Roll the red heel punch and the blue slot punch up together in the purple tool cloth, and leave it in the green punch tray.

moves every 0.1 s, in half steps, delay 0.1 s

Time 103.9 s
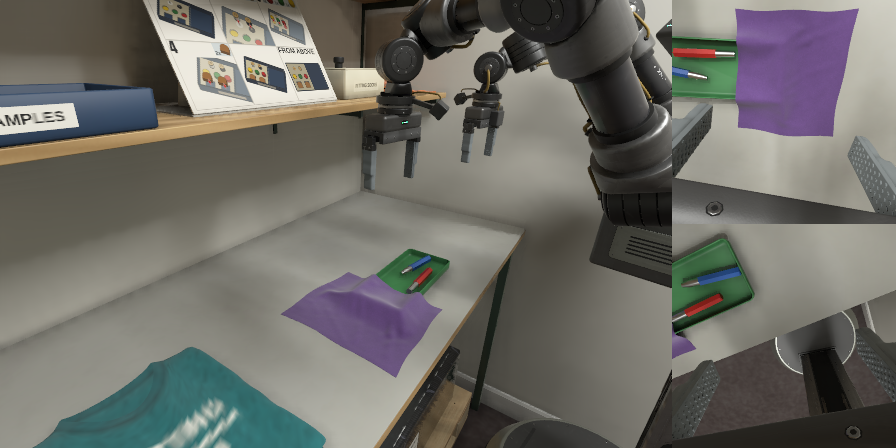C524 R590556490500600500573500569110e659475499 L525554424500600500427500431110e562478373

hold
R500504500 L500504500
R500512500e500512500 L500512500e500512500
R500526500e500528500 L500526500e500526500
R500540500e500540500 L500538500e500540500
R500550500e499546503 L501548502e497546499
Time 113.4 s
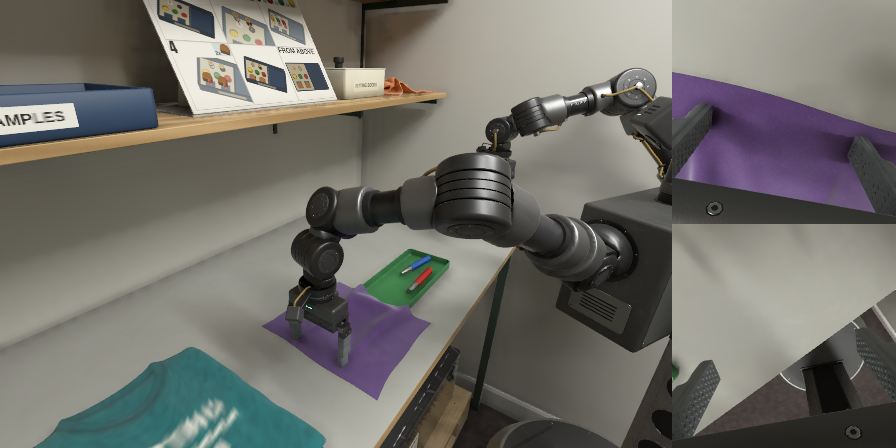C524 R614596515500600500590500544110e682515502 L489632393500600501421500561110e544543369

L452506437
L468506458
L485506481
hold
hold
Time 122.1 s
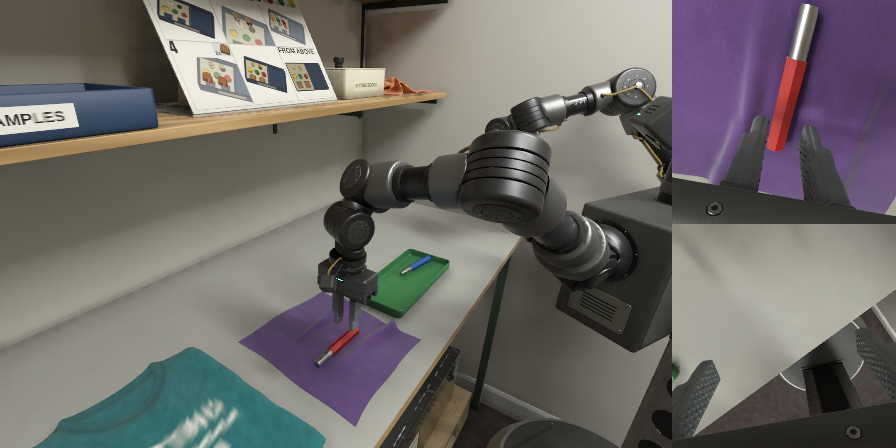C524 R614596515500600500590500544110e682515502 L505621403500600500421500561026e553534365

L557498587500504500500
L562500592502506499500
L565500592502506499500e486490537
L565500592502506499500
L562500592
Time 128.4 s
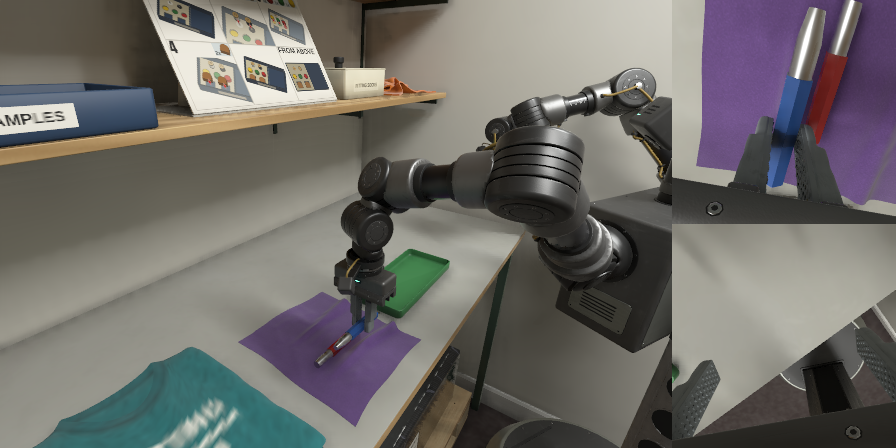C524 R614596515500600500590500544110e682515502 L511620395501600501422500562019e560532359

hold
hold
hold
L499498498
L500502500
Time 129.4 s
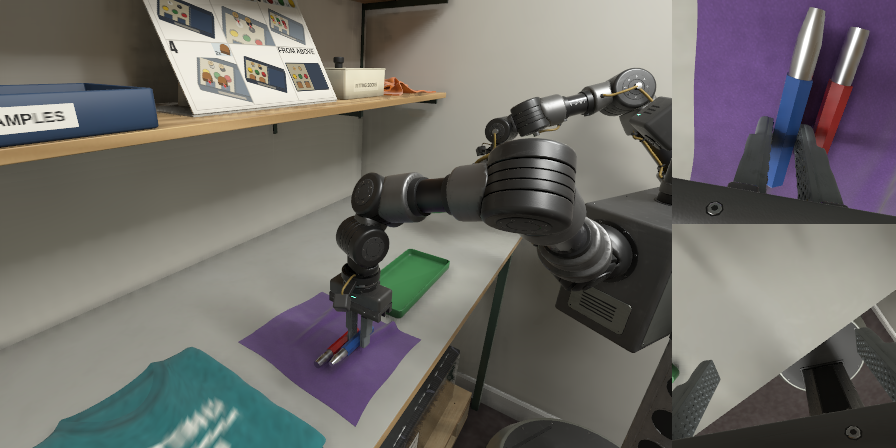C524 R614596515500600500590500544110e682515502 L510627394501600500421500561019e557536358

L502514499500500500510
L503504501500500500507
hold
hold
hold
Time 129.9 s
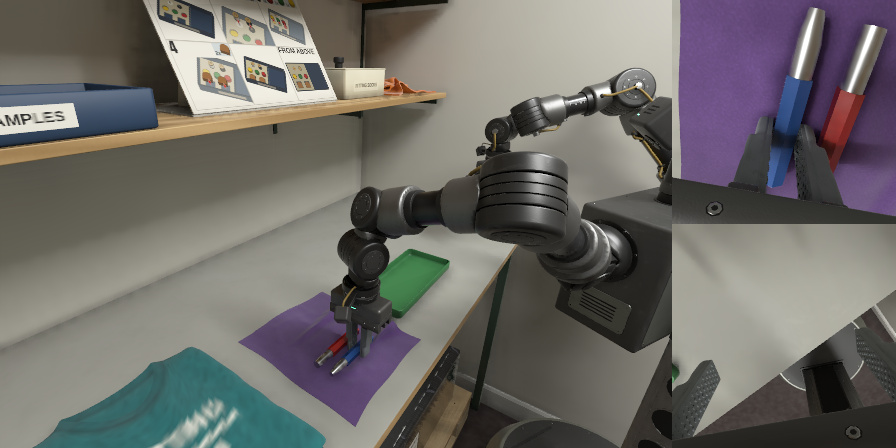C524 R614596515500600500590500544110e682515502 L510632394500600500421500561019e556539357

hold
hold
hold
hold
L508472493
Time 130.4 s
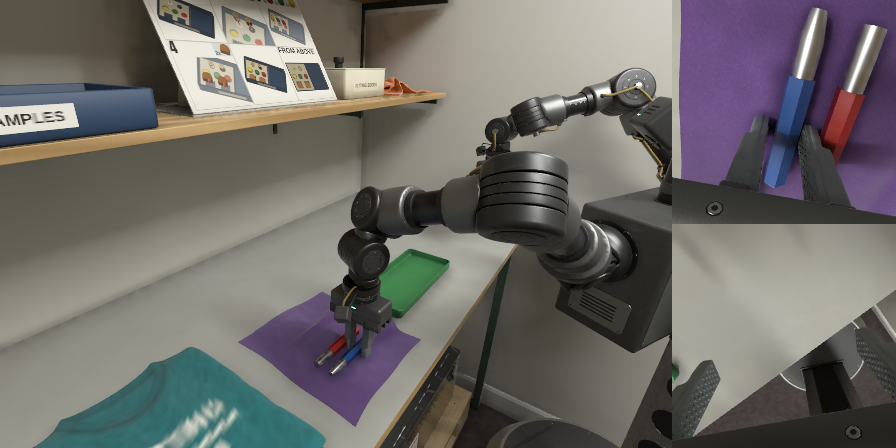C524 R614596515500600500590500544110e682515502 L510632394500600500421500561026e556539357

L518448483500500500514
L541452459
L558478440
L545496453
L518500479
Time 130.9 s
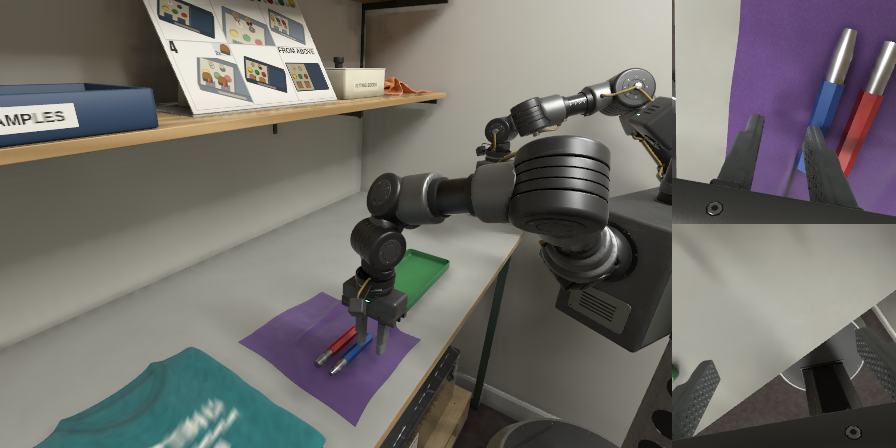C524 R614596515500600500590500544110e682515502 L517624387499600500421499561039e566533352

L502502499
L499500503499498498500
hold
hold
hold
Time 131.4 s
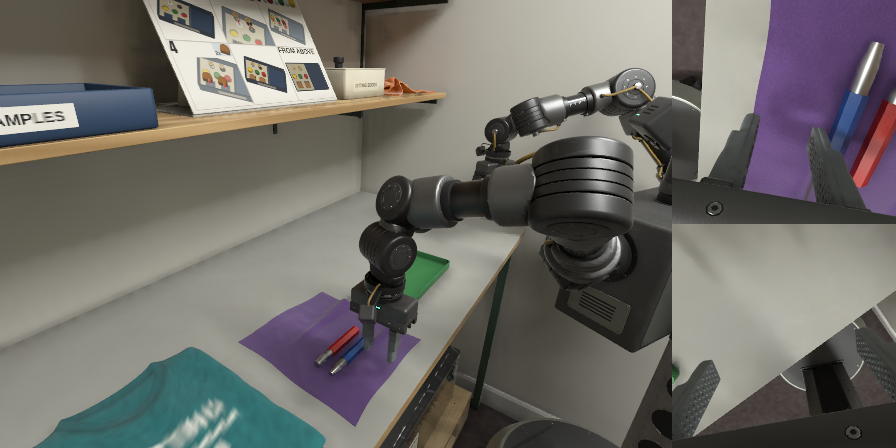C524 R614596515500600500590500544110e682515502 L520624384500600500421500561040e568533350

hold
hold
L501522502500502500500
L498544501
L498548501
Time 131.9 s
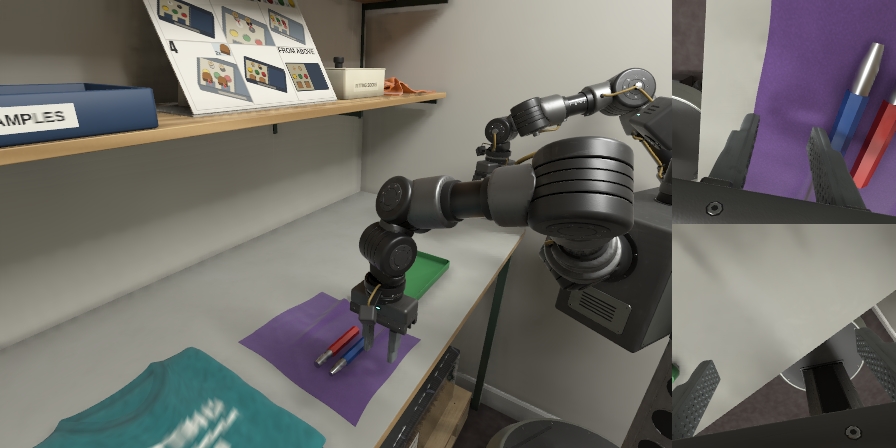C524 R614596515500600500590500544110e682515502 L520625384500600500421500561040e568534350

L498534501
L501516502
L503506501500500500490
L499506503
L497506504500500500490
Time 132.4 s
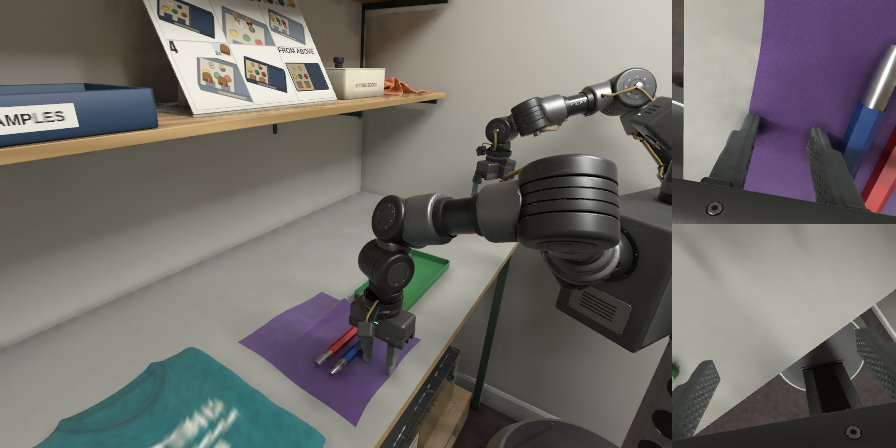C524 R614596515500600500590500544110e682515502 L519632384500600500421500561040e565538349

L492506507500500500490
L490506508500500500490
L490506508500500500490
L490506508503500501490
L492506507502500499494
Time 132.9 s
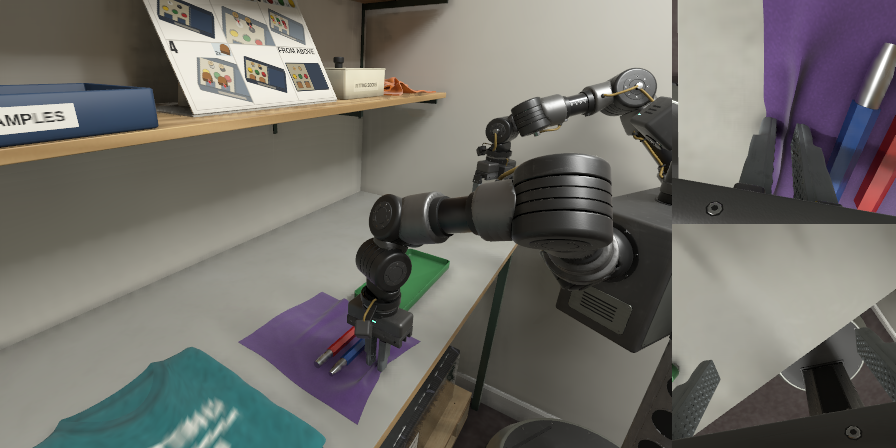C524 R614596515500600500590500544110e682515502 L518632385500600499421501561012e563538350

L492506507500500500495
L492506507
hold
hold
hold
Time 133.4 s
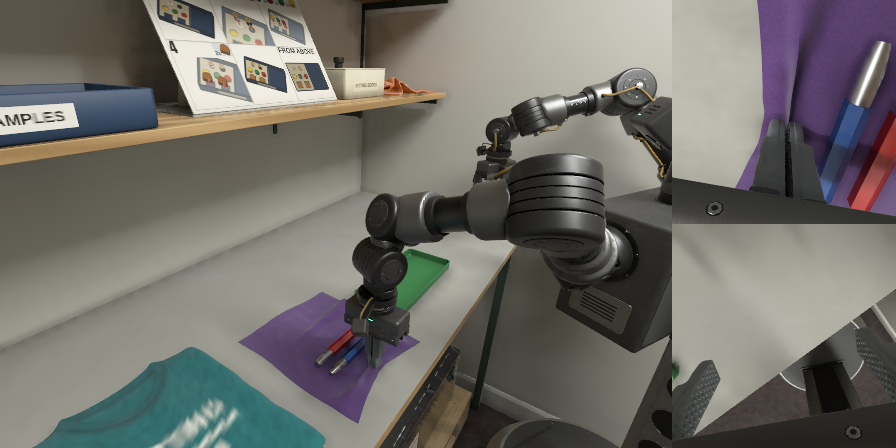C524 R614596515500600500590500544110e682515502 L517632386501600499421501561002e562538351

L492484507
L486464512
L474452519
L467456527
L456472536
L449488540
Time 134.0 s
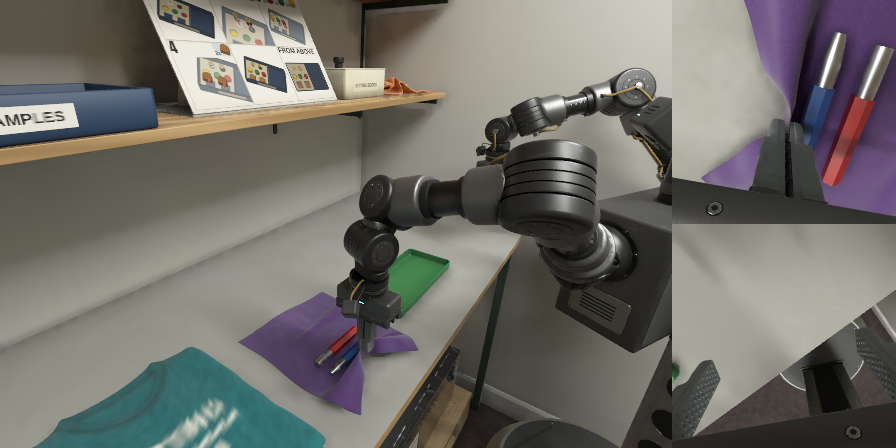C524 R614596515500600500590500544110e682515502 L512624389500600499421501561002e561534356

L444500543
L444502544
L446504543
L446506543
L449514540501500502500
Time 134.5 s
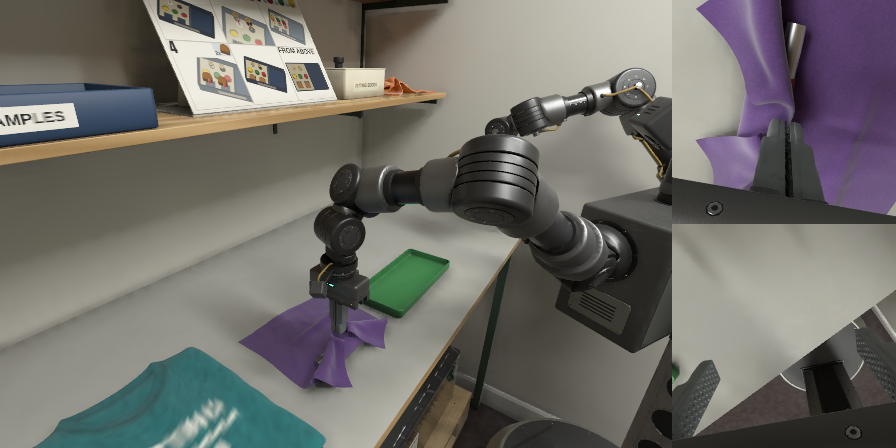C524 R614596515500600500590500544110e682515502 L499623400501600499421501561002e550536368

L455522534
L468530525
L479532516
L497524504
L510514492501500502512
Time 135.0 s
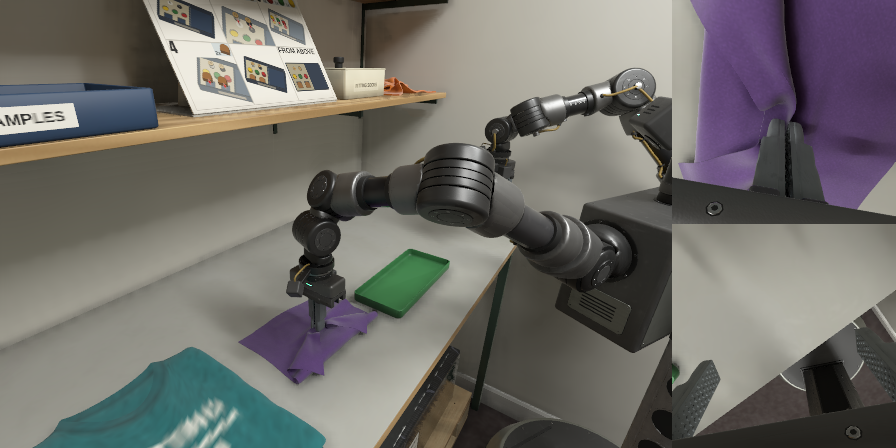C524 R614596515500600500590500544110e682515502 L489629407501600500421501561002e541541377

L513506491
hold
hold
L500500500499500498509
L495498503
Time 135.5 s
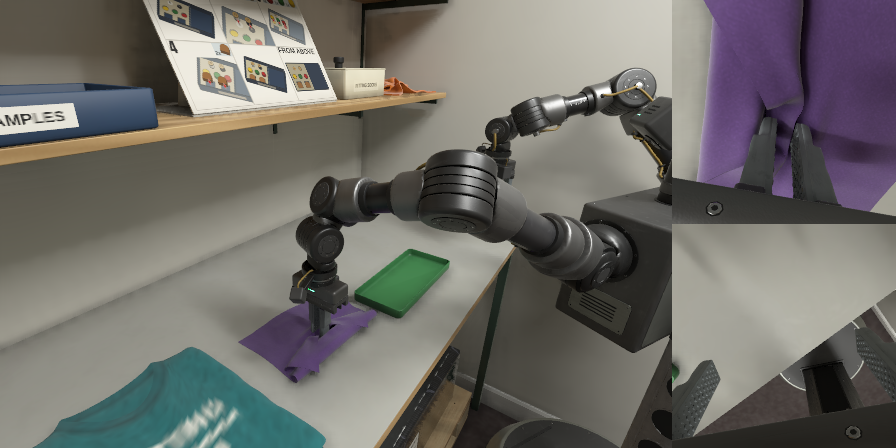C524 R614596515500600500590500544110e682515502 L490631407500600500421500561014e542542375

L494492506
L494466506
L502442499
L530448479
L555470458
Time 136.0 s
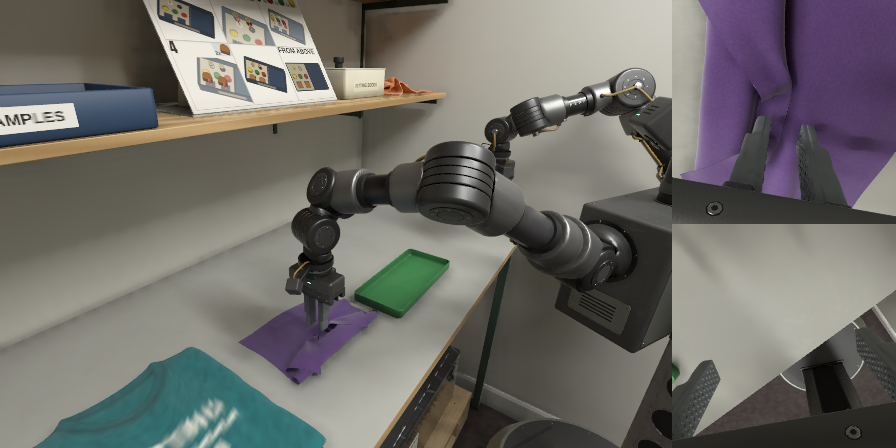C524 R614596515500600500590500544110e682515502 L489625407501600500421501561023e543539377

L572490444
L571498443
L549500464
L520498487
hold
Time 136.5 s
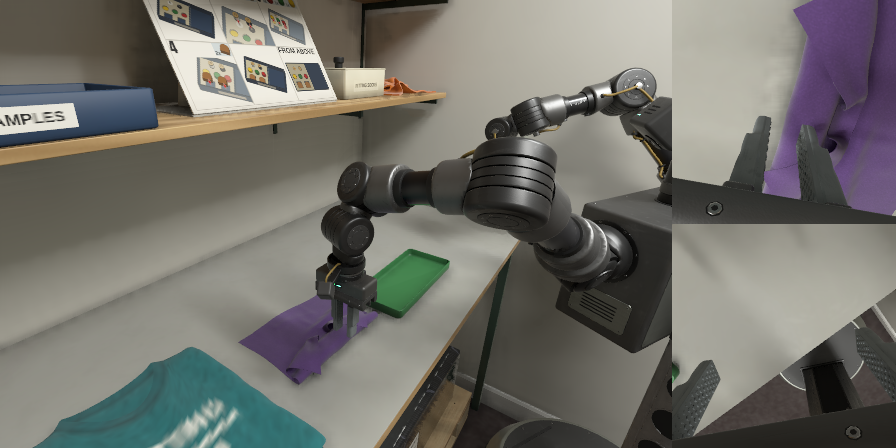C524 R614596515500600500590500544110e682515502 L504622396500600500421500561023e554535362

hold
hold
L503518496
L504536495
L505538497
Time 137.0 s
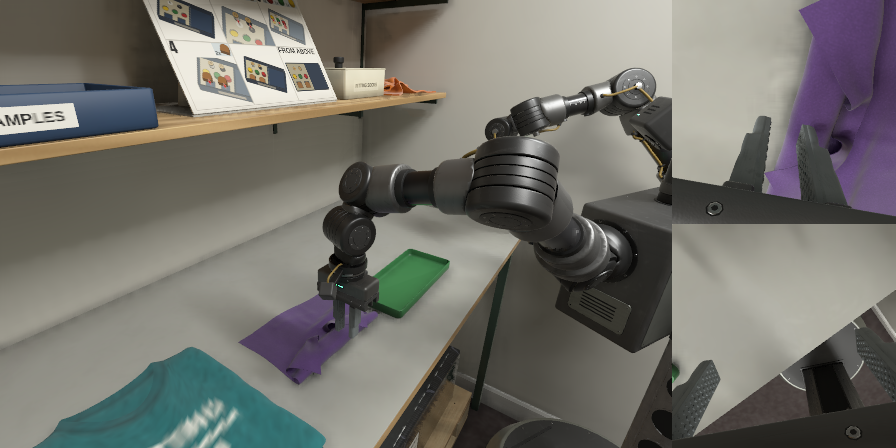C524 R614596515500600500590500544110e682515502 L504622396500600500421500561023e554536362

L500524500
L495508503
L489504509
L474504519
L463504527
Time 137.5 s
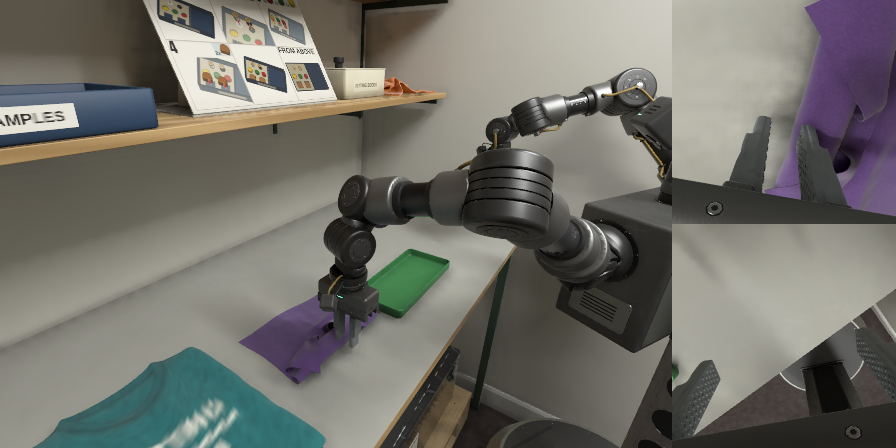C524 R614596515500600500590500544110e682515502 L504627396500600500421500561023e552539361

L457504533
L457504533500500500500
L457504533500500500503
L457506533
L456506536
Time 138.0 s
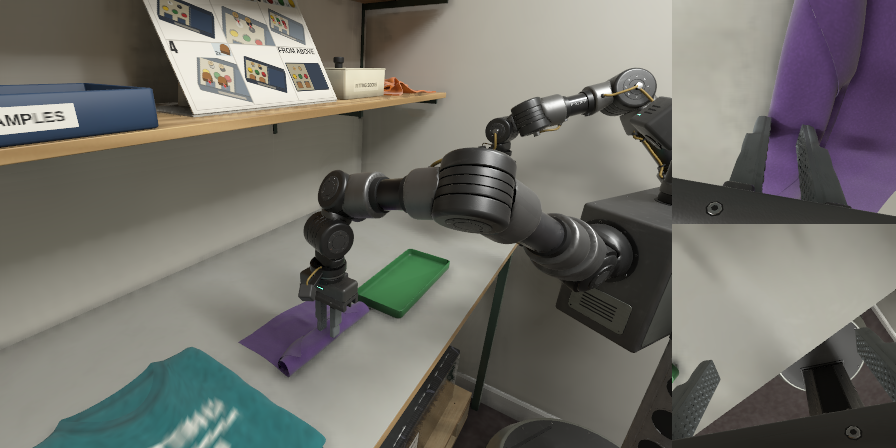C524 R614596515500600500590500544110e682515502 L494627403500600500421500561022e545541371

L455506534
L458504532501500502497
L465506528
L475506521
L482504512
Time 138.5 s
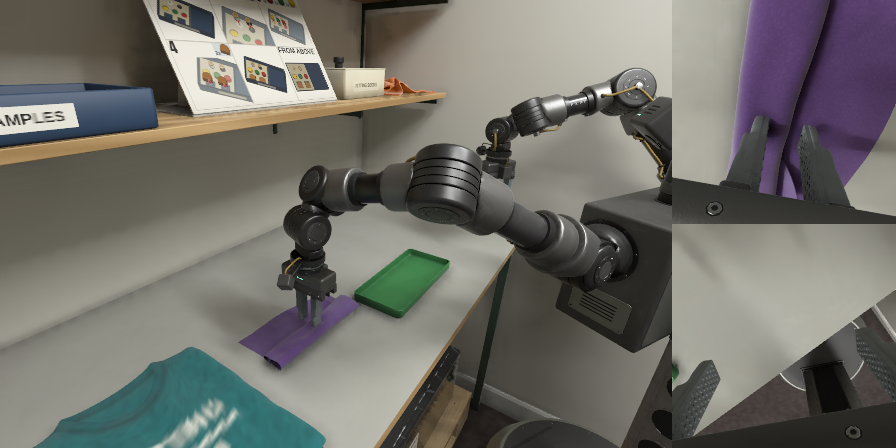C524 R614596515500600500590500544110e682515502 L484627411500600500421500561023e538542383

L489490506
L498476501
L523472483
L547478465
L560486456500500500503
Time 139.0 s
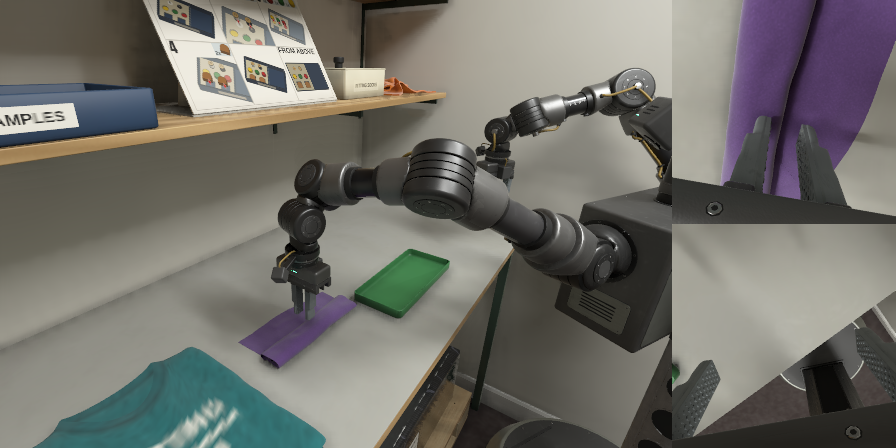C524 R614596515500600500590500544110e682515502 L483624412500600500421500561022e539540384

L557492455
L536496471
L517498489
hold
hold
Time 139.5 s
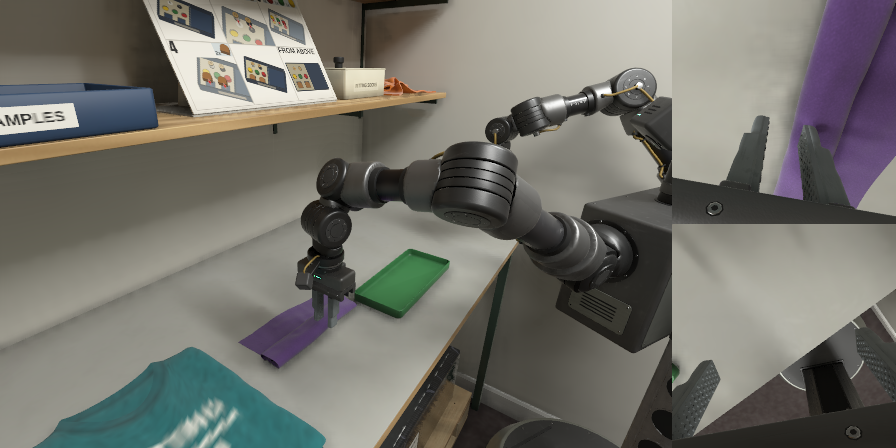C524 R614596515500600500590500544110e682515502 L494622404500600500421499561025e546539371

hold
hold
hold
hold
L501516502
L501532502
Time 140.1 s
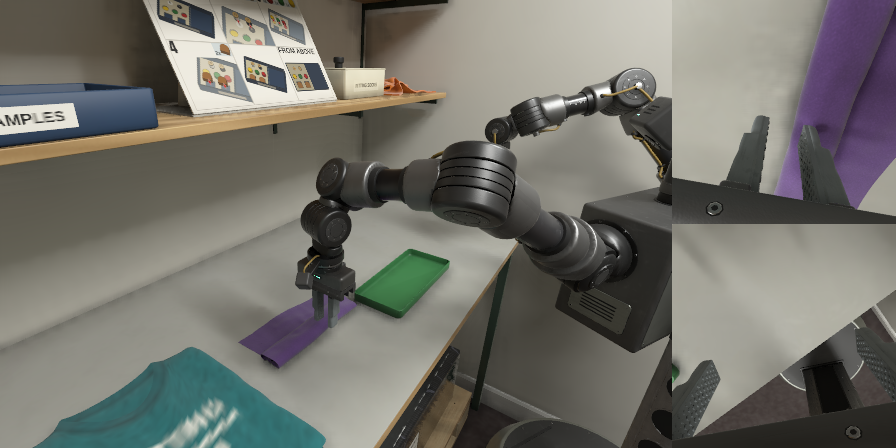C524 R614596515500600500590500544110e682515502 L494622404500600500421500561025e546539371

L503534501
L500524500
L496510505
L488502511
L473502522
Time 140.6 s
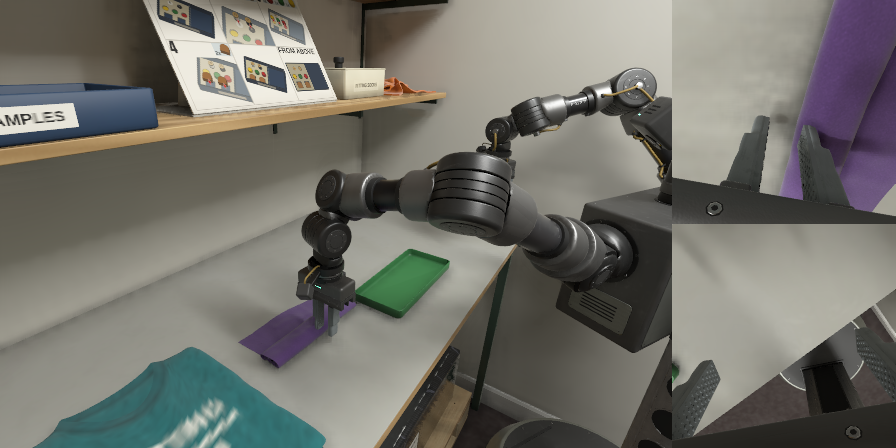C524 R614596515500600500590500544110e682515502 L494627404500600500421500561025e544542370

L462504530
L458506535
L456506536
L455504534
L455502534
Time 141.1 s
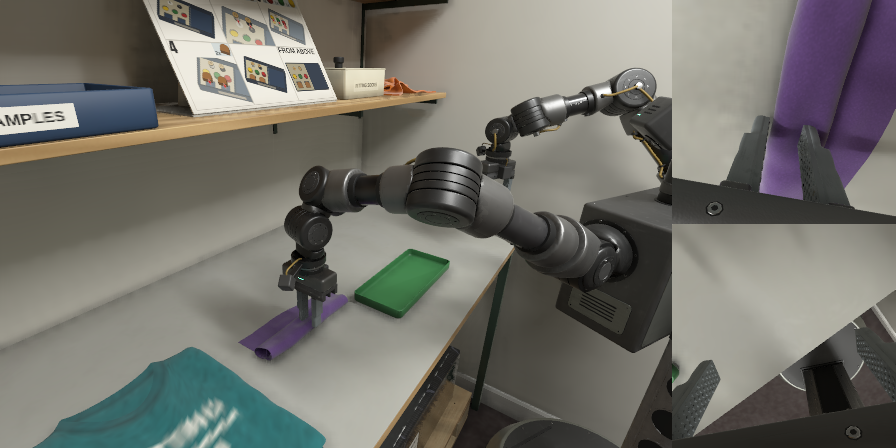C524 R614596515500600500590500544110e682515502 L484627412500600500421500561025e538543381

L455504534
L456504536500502500497
L461506533
L464506529
L474506519
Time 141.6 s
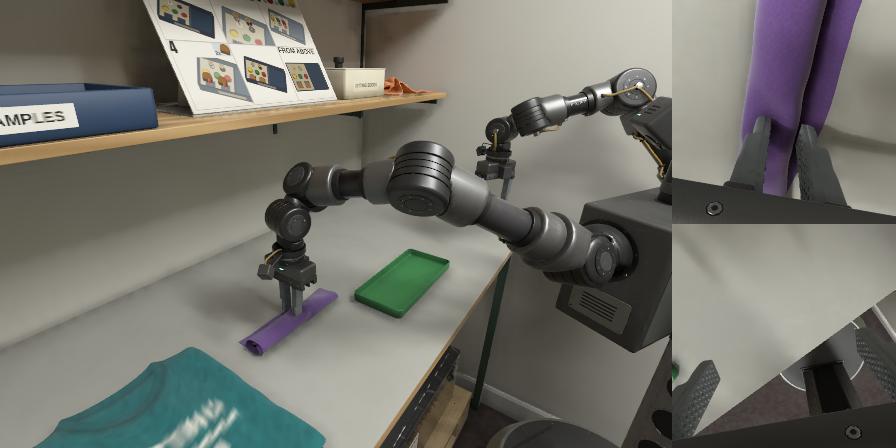C524 R614596515500600500590500544110e682515502 L474627420500600499421501562022e533544398

L483502511
L490490508
L498476501501500502503
L521474484
L547480465
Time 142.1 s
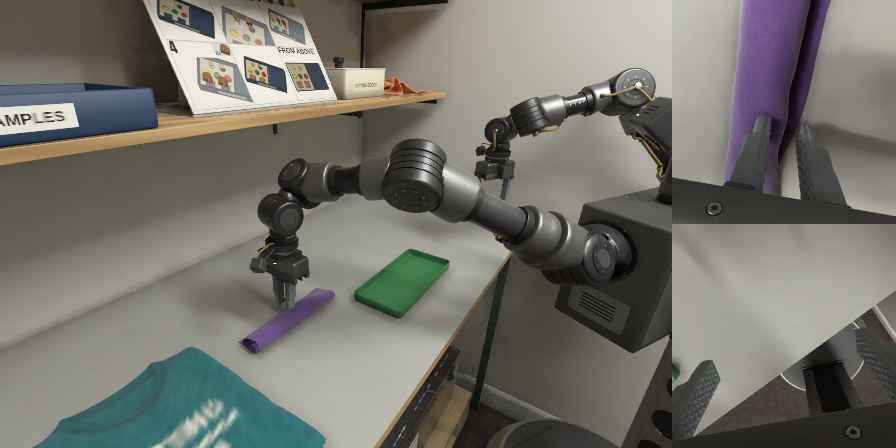C524 R614596515500600500590500544110e682515502 L471624422500600500421500562022e533544404

L561486453
L559490454
L537496473
L517500489
hold
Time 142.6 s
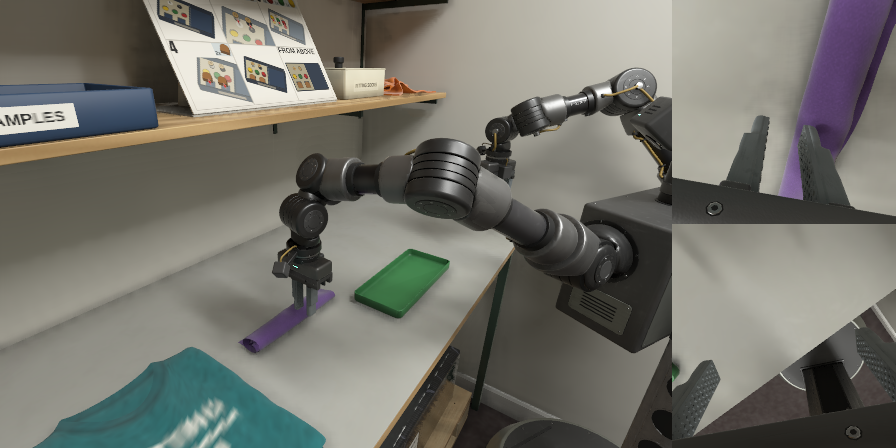C524 R614596515500600500590500544110e682515502 L483622413499600500421499562025e539540385

hold
L500498500
hold
hold
L500498500
L500496500
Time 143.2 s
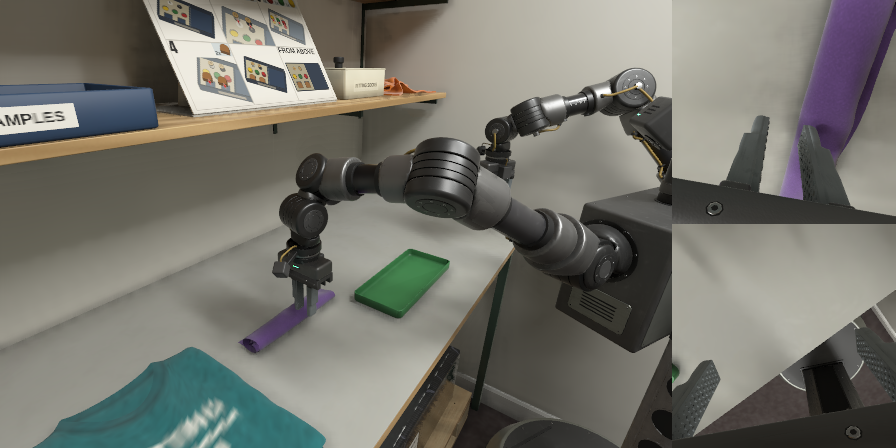C524 R614596515500600500590500544110e682515502 L483622413500600500421500562025e539540385

hold
hold
hold
L499520503500498500500
L496538505501498497500
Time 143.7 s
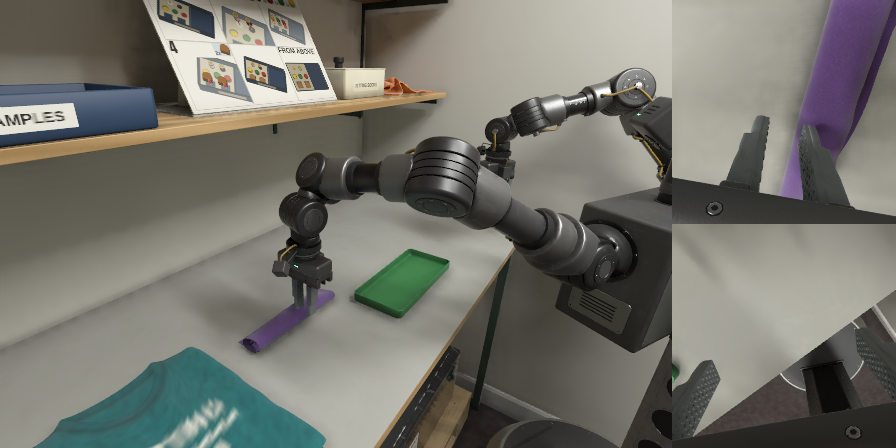C524 R614596515500600500590500544110e682515502 L482621413500600500421500562025e539540385

L497538504
L496524502500500500500
L496510505
L489506509
L471506523
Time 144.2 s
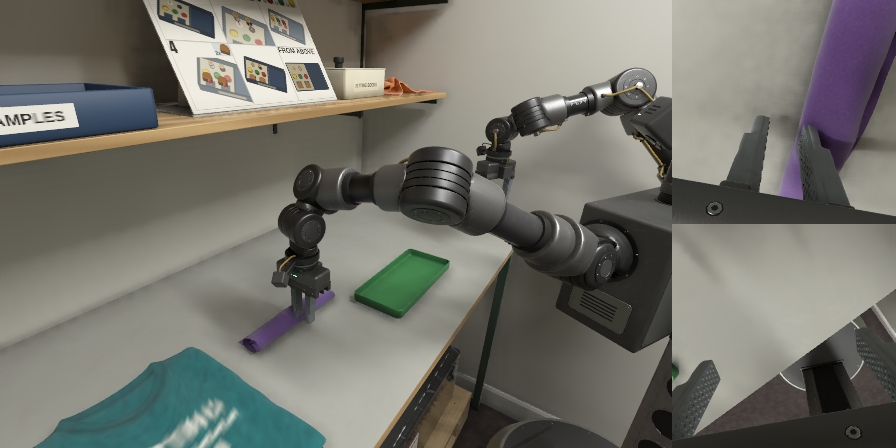C524 R614596515500600500590500544110e682515502 L481627413500600500421500561025e536544386

L455506534
L448506542
L446506543
L446504543
L445508542
